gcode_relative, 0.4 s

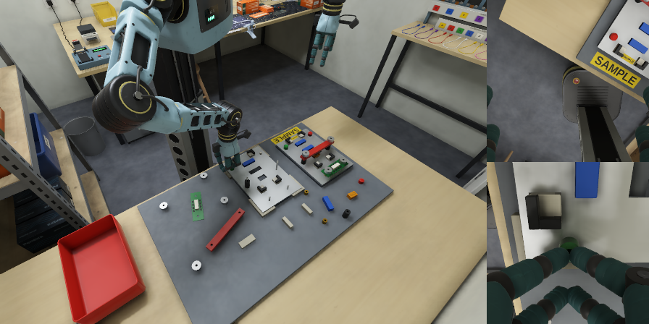R 252 -242 56, -3 -7 -100, 86 -50 1, 0, tips 18 -6 130, 19 9 131, -19 6 131, -19 -6 131. L 434 184 316, 0 0 -100, 0 -100 0, 112, tips 19 66 131, 19 -66 131, -19 -66 131, -19 66 131. Base. Camera 550 -733 716, -29 60 -75, 91 42 -1

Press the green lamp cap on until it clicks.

T1 G91 G1 X0.4 Y-0.5 Z-3.6 A-0.2 B0.3 C0.0 S0.5
